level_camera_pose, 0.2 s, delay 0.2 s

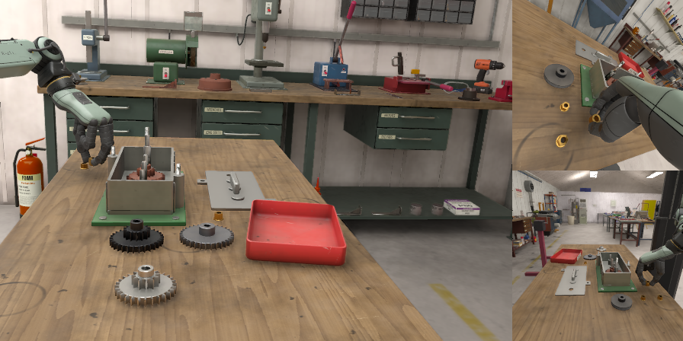R -374 318 1209, 0 100 -1, 93 0 -37, 13, tips 20 38 148, 31 70 150, 8 70 150, -13 51 68. Base. Camera 364, 1 26 96, 100 -6 0
R407580552500600499593500463013t500500500i500500500m500500500r500500500 B500500500

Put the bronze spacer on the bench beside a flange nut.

R406586552500600500593500463000t501509497i499495499m501496498r500499500
